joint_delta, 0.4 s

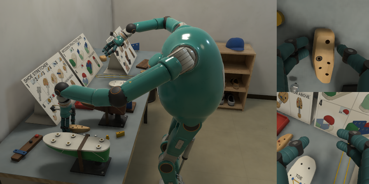R joints 44 83 -37 119 69 -42 114, 522 -262 220, 67 38 -64, 49 -87 0, 47, tips 0 -33 145, 12 32 147, -12 32 146. L joints 60 48 -45 60 -108 86 -72, 557 332 22, -1 -9 -100, 0 -100 9, 49, tips 0 33 146, 12 -32 147, -12 -32 147. Torso joints 487. Base. Camera 12 1361 834, 15 -86 -48, -98 -17 0

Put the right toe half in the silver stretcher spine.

R500500500500500500500501t500500500i500501500m500500500 L500500500500500500500471t500483496i500513498m500514498 B500500500
